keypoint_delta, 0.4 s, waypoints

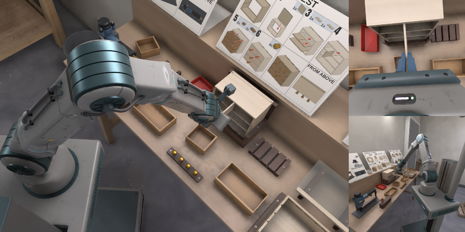R 176 850 498, 36 87 35, 70 0 -71, 4. Base. Camera 1030, 3 86 51, 100 -4 0

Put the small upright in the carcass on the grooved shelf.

R512500512504500498498500504 B500500500
